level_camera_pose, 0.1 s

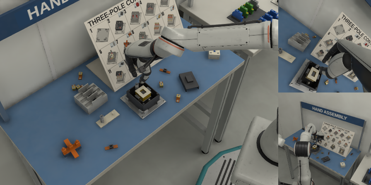R -6 1005 866, 0 100 0, -67 0 75, 7, tips 21 46 176, 22 87 178, 9 62 105, -14 57 93, -30 56 84. Base. Camera 1115, 0 79 62, 100 0 0
R499751466500600500433500575007t500500500i500500500m500500500r500500500l500500500 B500500500

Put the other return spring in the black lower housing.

R499751467500600500433500575007t500499500i500499500
